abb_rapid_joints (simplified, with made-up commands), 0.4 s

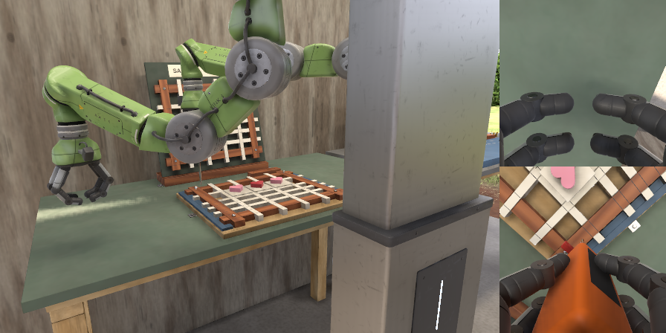R joints -36 34 45 25 132 131 31, 543 138 1055, -1 -1 -100, -73 68 0, 19, tips 19 -18 145, 18 18 145, -18 17 145, -18 -18 145. L joints 45 -5 41 79 116 152 -6, 372 485 965, 0 0 -100, -21 98 0, 14, tips 19 15 131, 18 -15 131, -18 -15 131, -18 15 130. Torso joints 819. Base. Camera -432 502 1210, 85 -48 -24, -50 -87 -3
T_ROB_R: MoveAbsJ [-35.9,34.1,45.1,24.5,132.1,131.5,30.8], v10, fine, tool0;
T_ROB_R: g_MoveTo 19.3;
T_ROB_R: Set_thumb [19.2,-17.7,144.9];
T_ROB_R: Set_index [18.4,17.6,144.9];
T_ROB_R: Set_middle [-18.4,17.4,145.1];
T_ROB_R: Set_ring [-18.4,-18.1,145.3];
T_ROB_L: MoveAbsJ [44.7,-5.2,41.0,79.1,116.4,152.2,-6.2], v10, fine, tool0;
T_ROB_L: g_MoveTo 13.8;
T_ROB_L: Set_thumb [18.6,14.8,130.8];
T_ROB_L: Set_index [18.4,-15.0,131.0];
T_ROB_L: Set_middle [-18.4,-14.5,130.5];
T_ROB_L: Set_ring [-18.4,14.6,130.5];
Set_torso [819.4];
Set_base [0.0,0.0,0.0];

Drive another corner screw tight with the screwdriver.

T_ROB_R: MoveAbsJ [-33.3,48.6,28.9,21.0,138.3,121.3,35.3], v200, fine, tool0;
T_ROB_R: g_MoveTo 4.2;
T_ROB_R: Set_thumb [18.3,4.5,134.7];
T_ROB_R: Set_index [19.4,-15.2,127.0];
T_ROB_R: Set_middle [-17.4,-15.6,128.1];
T_ROB_R: Set_ring [-17.4,15.9,127.3];
T_ROB_L: MoveAbsJ [44.8,-5.7,42.1,78.8,115.6,153.1,-7.1], v20, fine, tool0;
T_ROB_L: g_MoveTo 14.3;
T_ROB_L: Set_index [18.4,-15.1,131.0];
T_ROB_L: Set_middle [-18.4,-14.7,130.5];
T_ROB_L: Set_ring [-18.4,14.7,130.4];
Set_torso [816.5];
Set_base [0.1,0.1,0.0];
